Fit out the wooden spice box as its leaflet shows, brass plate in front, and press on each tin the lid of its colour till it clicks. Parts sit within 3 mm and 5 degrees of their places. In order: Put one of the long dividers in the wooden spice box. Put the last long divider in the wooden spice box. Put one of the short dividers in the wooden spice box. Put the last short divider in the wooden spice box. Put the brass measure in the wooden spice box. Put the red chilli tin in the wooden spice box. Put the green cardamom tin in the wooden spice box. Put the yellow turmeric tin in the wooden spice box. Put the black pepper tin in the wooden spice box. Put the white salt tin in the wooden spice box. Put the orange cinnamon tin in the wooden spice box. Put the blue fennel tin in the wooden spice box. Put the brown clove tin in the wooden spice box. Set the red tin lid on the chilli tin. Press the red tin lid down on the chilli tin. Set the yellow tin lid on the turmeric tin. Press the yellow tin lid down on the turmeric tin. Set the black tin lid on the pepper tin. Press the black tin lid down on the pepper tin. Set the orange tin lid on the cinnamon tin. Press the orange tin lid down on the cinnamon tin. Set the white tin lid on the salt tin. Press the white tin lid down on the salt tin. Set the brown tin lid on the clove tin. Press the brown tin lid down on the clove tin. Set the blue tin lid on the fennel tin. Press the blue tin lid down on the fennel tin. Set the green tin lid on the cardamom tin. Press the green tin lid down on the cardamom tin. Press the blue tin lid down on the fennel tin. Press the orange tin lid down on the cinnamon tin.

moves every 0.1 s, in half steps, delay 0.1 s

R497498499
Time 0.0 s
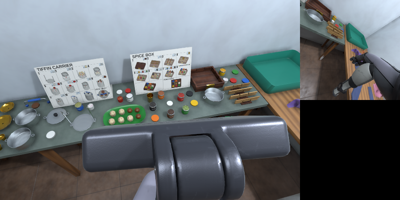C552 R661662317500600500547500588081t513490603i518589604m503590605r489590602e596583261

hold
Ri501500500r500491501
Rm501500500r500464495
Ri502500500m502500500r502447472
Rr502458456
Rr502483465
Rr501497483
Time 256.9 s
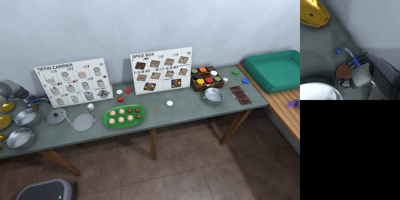C552 R289725421508594466479535591046t513510604i518569605m504569605r490569602e330632369

R495488518514500503500t500496500i500503500m500503500r500503500
R494476516519500504500t500496500i500504500m500504500r500504500e508478494
R495464511522500504500i500503500m500503500
R496450505525500505500
R498438501526500506500
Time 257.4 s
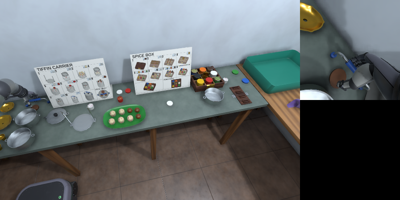C552 R288722425506597476479524595057t513505605i518574606m503574605r490575602e330629369

R499432496529500507500t500499500
R500434490527500508500
R500454490521498505500
R500474493
hold
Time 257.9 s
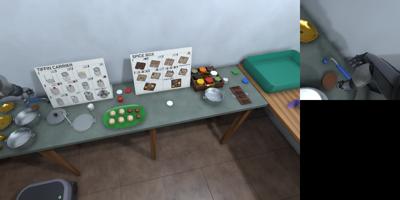C552 R288710425501600494478506597058t513504605i518574605m503575605r490575602e333616365

hold
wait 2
Ri500501500
Rt500496500i501505500m500503500r500494499
Rt500491500i501510500m501507501r500476492
Rt500488499i502512499m501512500r501461472
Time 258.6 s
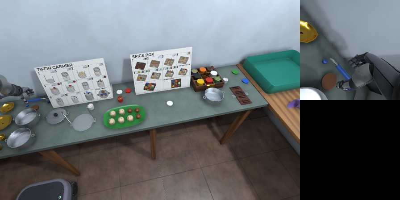C552 R288710425501600495477505597058t513504605i518575606m503575605r490575602e333615364

Rt500490499m502512500r502468460
Rt500494499i501504499r501486466
Rr501497481
Rr501500493
Rr500500497
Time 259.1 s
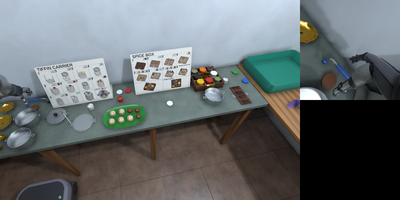C552 R288710425501600495477505597081t512490603i520588605m505589606r491534560e333615364

R499498496503506501500t500508501i500489501m500492500r500500499
R502498489508514502500t500511501i500486501m500488500
R502496482511526502500t500512501m500489500
R501494477510534500500t500505500m500496500
R501494477504542499500t500504500m500496500
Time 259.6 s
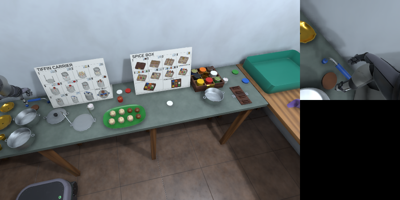C552 R288710424501600497482503598067t513499605i520577606m506580606r492534556e334615364

R501496480502546499500t500504500i500498500m500498499r500500499
R501500484500546500500t500502500i500499500m500497500
R501502487500546500500t500504500i500498500
R500502490500546500500t500499500i500501500
R499500491500546500500t500499500r500500501
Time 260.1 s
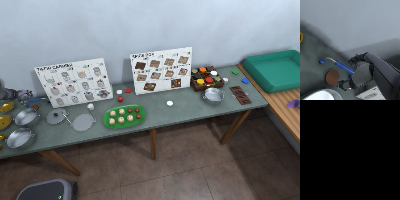C552 R289709420500600500515500599056t513505605i520574605m506575605r492534555e332615365

R500502493501546497500
R498502494502546499500
R499502496500548500500
R499502496500548500500
R499502496500546500500e474518508
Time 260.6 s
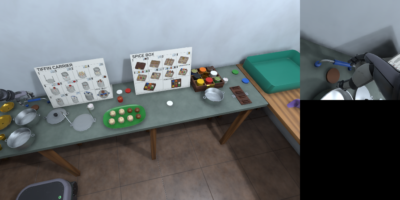C552 R289710419500600500547500588057t513504605i520575605m506574606r492534556e326617366

R499502496500546500500
R498502497500546500500
R501504497499546498500
R499504498501546497500
R499506498501546497500
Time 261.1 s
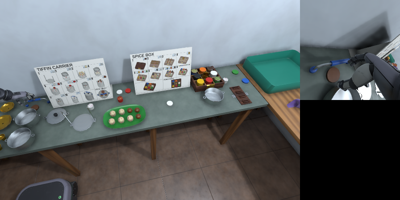C552 R289711419500600500573500568057t513504605i520575605m506574606r492534556e320620367

R500506500502546499500e477528506
R501508502500548500500
R502508503500538500500
R501506502500524500500
R500502500
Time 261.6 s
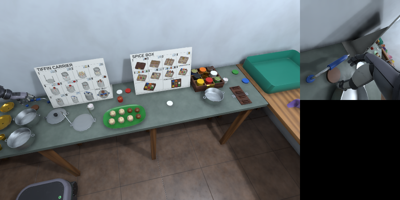C552 R290712419500600500591500541057t513504605i520575605m505574606r492534556e315626369

hold
hold
hold
R499522498500506500500
R499544498500510500500
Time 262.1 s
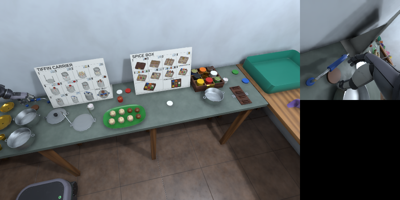C552 R290713420500600500593500537057t513504605i520575605m505574606r492534556e314627369

R499562498500514500500
R500562500500514500500
R500556500
R499550498t500504500i500496500m500496500e491546501
R499534498m500495500e497532499
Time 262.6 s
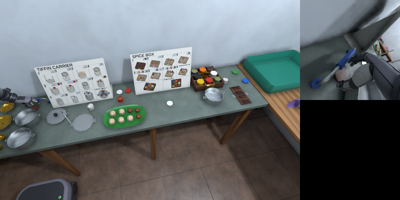C552 R290724420500600499596500529057t513504605i520575605m506574606r492534556e310636369

R499520498t500504500i500495500m500495500
Rt500504500i500495500m500495500
Rt500504500i500495500m500494500
Rt500499500i500499500m500499500
Rt500504500i500499500m500499499r500500499
Rt500509500i500497500m500497499r500500498
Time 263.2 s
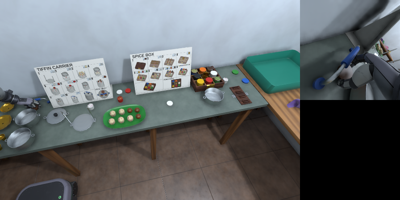C552 R290728420500600499596500528047t513508605i520568605m505568606r492534556e309640370

Rt501512499i500496500m500496499r500500497
Ri500495499m500495499
Ri499494499m500494499r500500498
Rr500500498
Rr500500498
R500490493
